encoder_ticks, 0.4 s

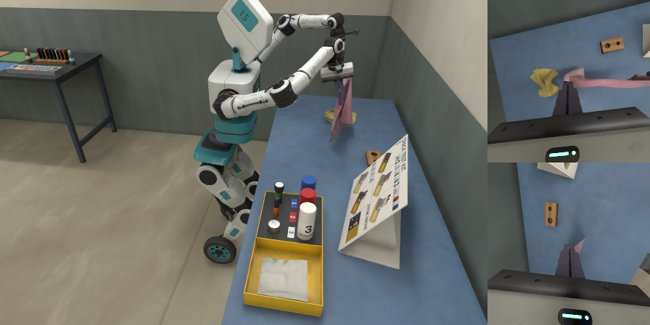R joints 116 25 -82 76 -80 99 -35, 544 -103 273, 27 12 -95, -96 2 -27, 2. L joints 141 16 -122 67 -51 86 37, 556 131 310, 29 -1 -96, -4 -100 0, 2. Torso joints 281. Base. Camera 414 -1517 888, -18 80 -57, 98 21 -1
3368,2328,1116,2912,1140,3170,1645,2,3656,2233,657,2808,1463,3023,2473,2,281,0,0,2048

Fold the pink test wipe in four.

3385,2278,1112,2790,1106,3163,1543,0,3652,2209,632,2774,1458,2999,2490,4,281,0,0,2048
